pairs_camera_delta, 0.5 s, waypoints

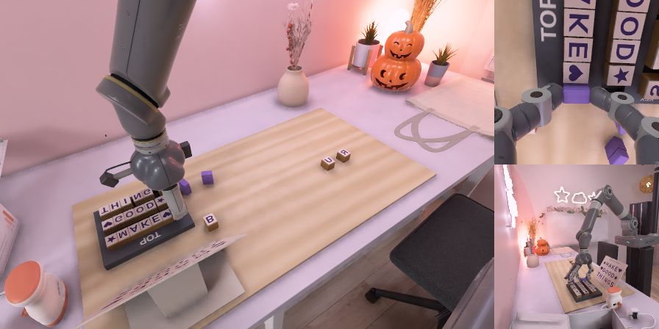R -168 90 589, 1 72 69, -52 -58 62, 24, tips 0 -25 176, 30 108 169, 0 22 178, -30 115 165. Base. Camera 510, -5 -75 -66

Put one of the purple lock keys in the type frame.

rotation rx=+0.1 ry=+0.0 rz=+0.1 grip=+7 thumb thumb_x=+0 thumb_y=-3 thumb_z=+0 index index_x=+0 index_y=+1 index_z=-1 middle middle_x=+0 middle_y=+4 middle_z=+0 ring ring_x=+0 ring_y=+1 ring_z=+0
